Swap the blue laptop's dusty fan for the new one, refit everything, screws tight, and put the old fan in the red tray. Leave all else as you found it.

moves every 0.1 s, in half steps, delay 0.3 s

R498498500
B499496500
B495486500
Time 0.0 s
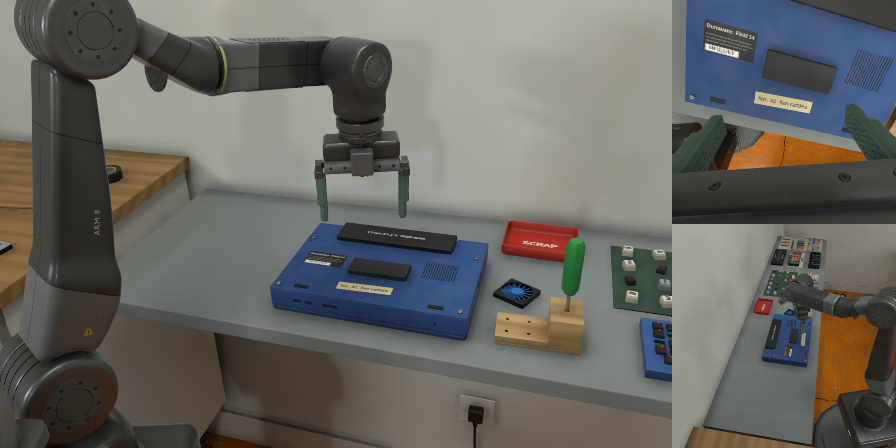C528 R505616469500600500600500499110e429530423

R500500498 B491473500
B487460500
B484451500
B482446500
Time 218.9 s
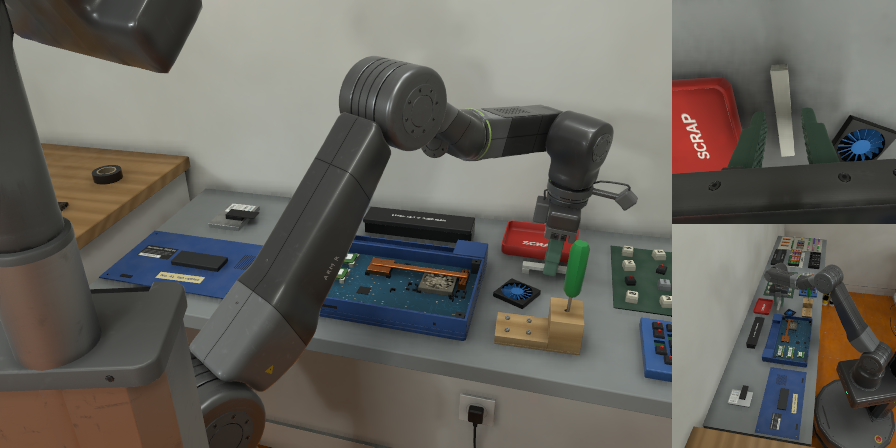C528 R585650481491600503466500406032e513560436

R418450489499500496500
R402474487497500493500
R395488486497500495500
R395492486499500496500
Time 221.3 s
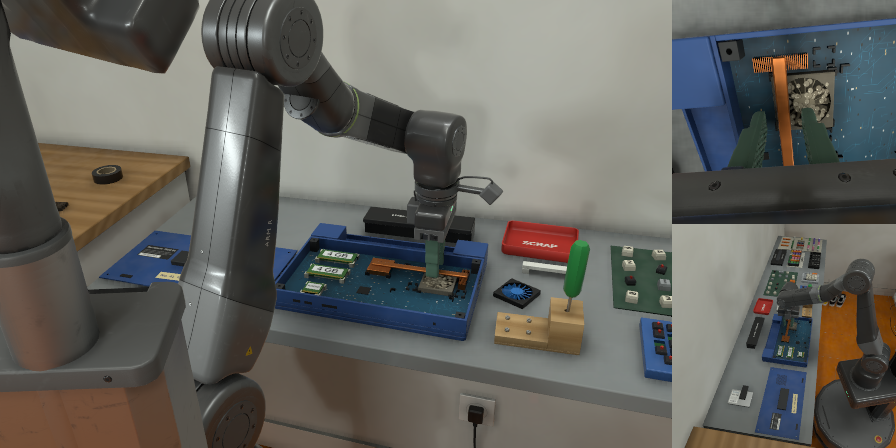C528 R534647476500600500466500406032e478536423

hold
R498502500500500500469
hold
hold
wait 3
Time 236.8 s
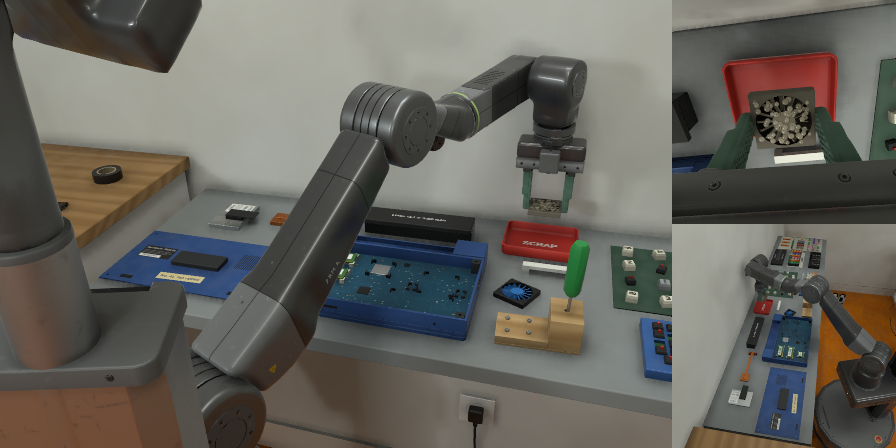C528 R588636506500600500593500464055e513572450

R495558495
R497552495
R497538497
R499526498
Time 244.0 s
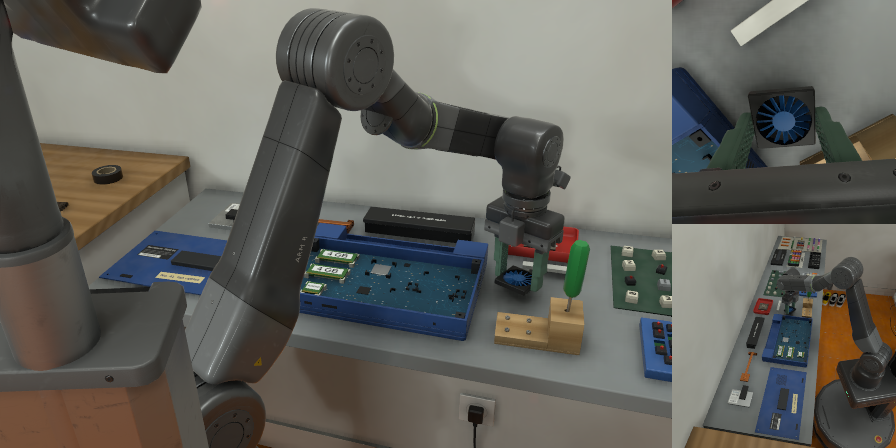C528 R567646466500600500569500428055e497543426

R440476509500558500500
R437496508500560500500
R437502508502562500500
R437502506502564500500
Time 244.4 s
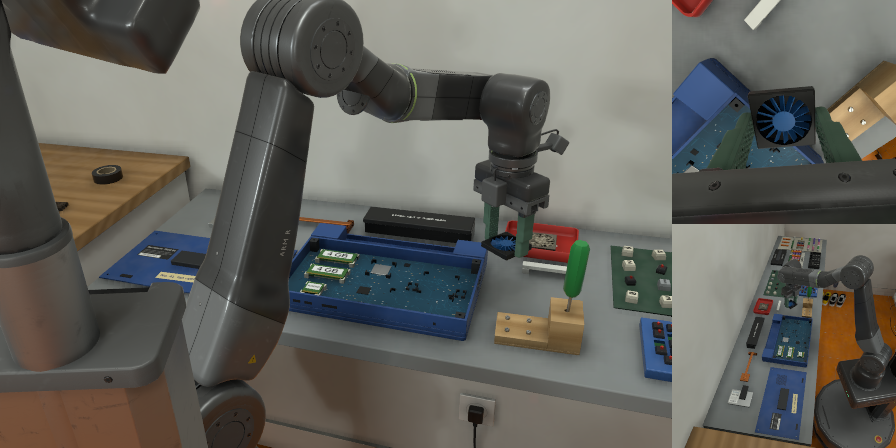C528 R561632467500600500553500415055e489538421

R435502505500564502500
R439514508500560500500
R445534508500554500500
R458544505500540500500
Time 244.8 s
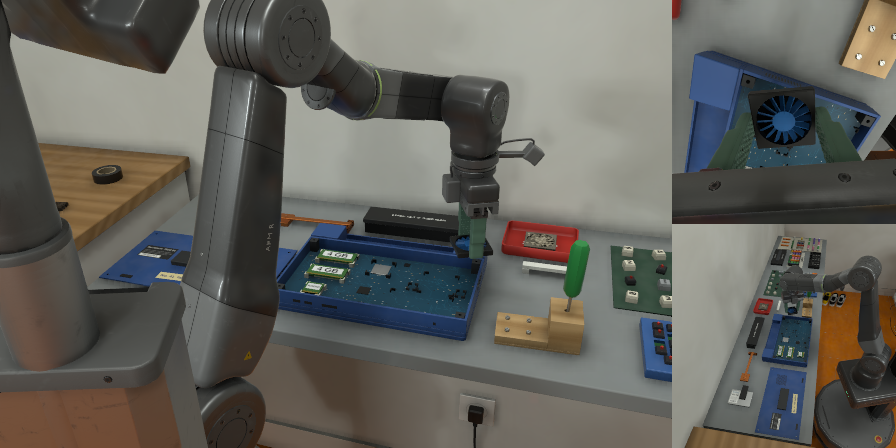C528 R545632469500600500501500400055e480534417

R479544501500520500500
R492530498
R498512500
R499500498502500500500
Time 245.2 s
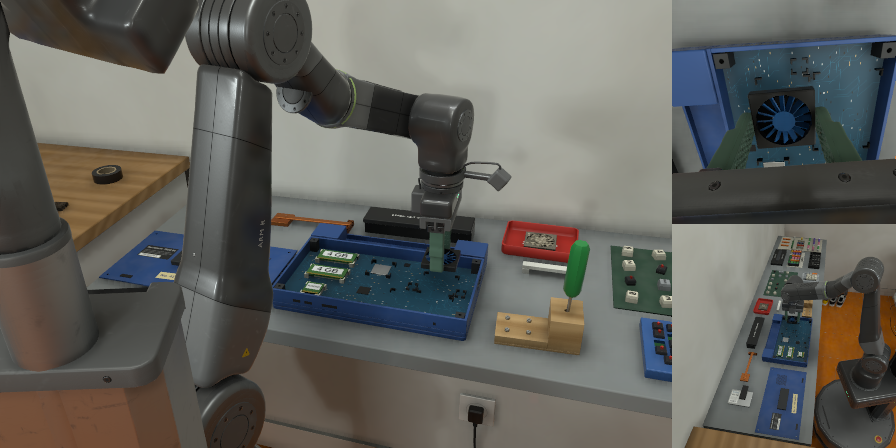C528 R535639470500600500467500406055e476533417

R499498498
hold
R498504500
R498516500
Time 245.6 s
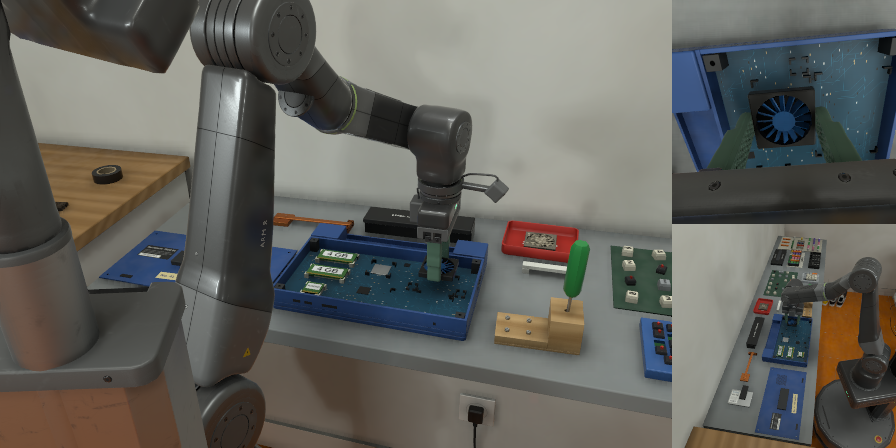C528 R535642470500600500466500406055e477533418

R498522500
R500522500
R498520500
R498516500
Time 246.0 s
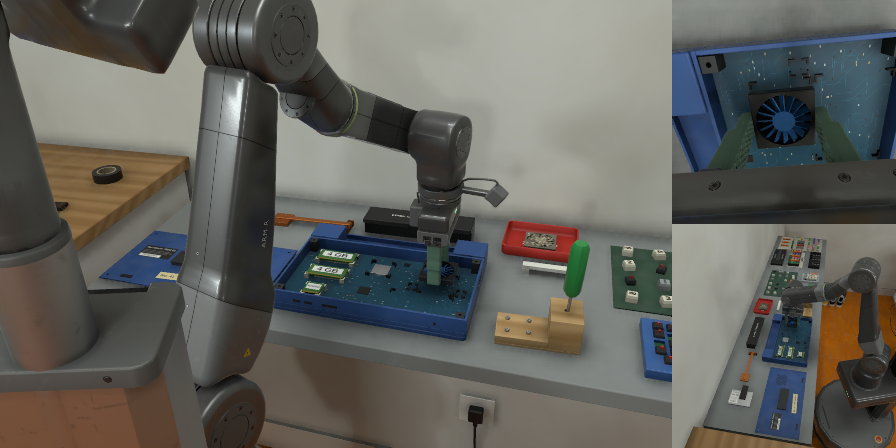C528 R535645470500600500466500406055e477534419

R498508500
R499502498
hold
hold
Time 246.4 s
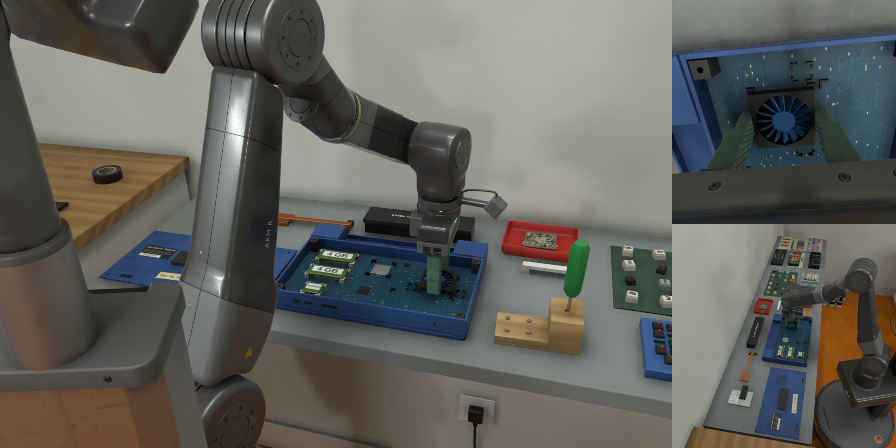C528 R535649470500600500466500406055e479535421

R499502498
hold
R499502498
hold
hold
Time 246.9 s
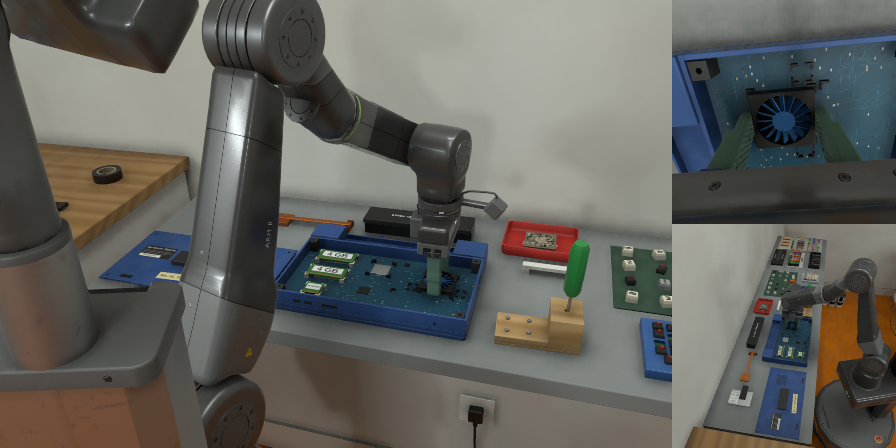C528 R535649470500600500466500406055e479535422

R498500500500500500513
hold
hold
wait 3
R499490498
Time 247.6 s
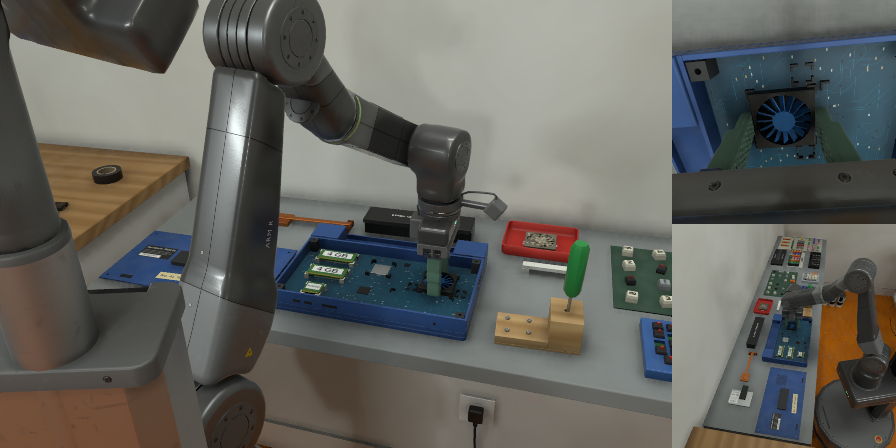C528 R535650470500600500466500406055e479535422

R499472498
R498448500
R495426503
R481426518
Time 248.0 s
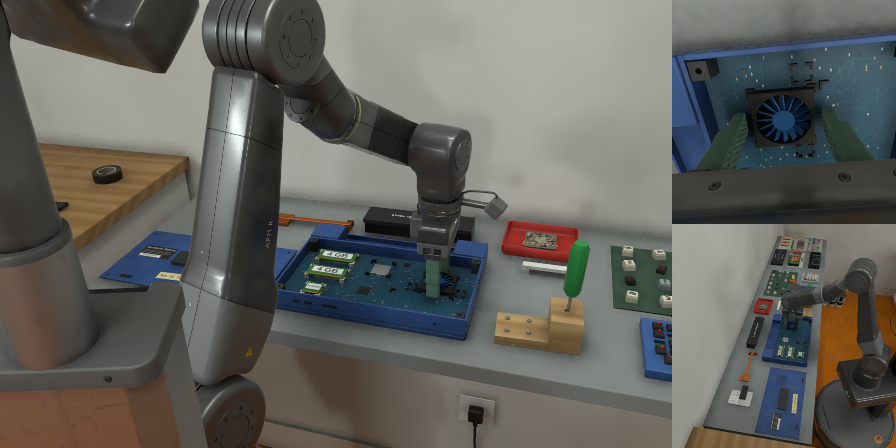C528 R535649470500600500466500406068e479535422

R459444544
R442468564
R434488573
R431500576
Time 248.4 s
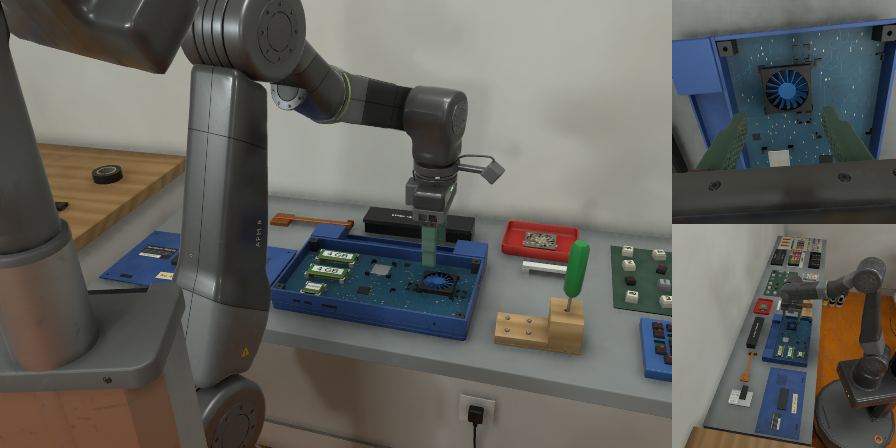C528 R533636472500600500466500406068e474532416

R431502576500500500500
R431502574
R433500575
R433500577
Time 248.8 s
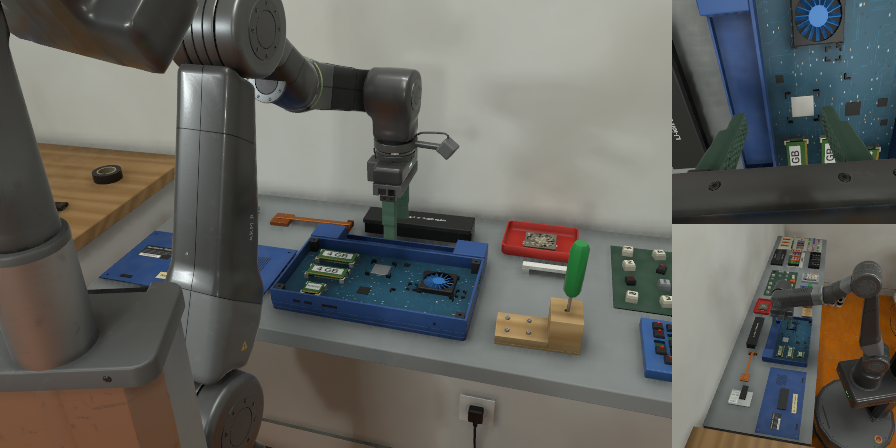C528 R517632490500600500466500406068e469533421

R433502577
R431502574
R431500574
R433500575
